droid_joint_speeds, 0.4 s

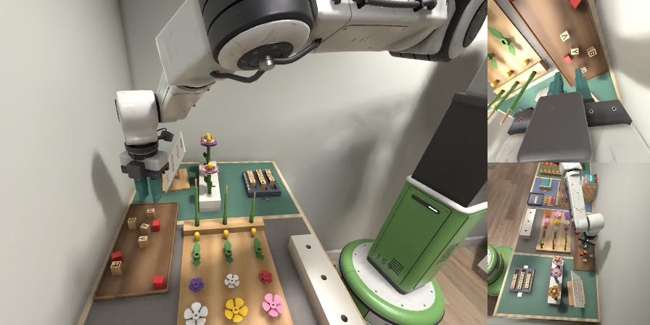R joints -15 90 122 98 95 58 37, 826 -199 131, -1 0 -100, 86 -52 -1, 26. Torso joints 570. Base. Camera 798 306 508, -35 -79 -49, -93 36 8

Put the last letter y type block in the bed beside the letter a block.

[0.11, -0.29, 0.10, -0.51, 0.02, -0.14, 0.39, 0.72, 0.000, 0.000, 0.000, 0.000]
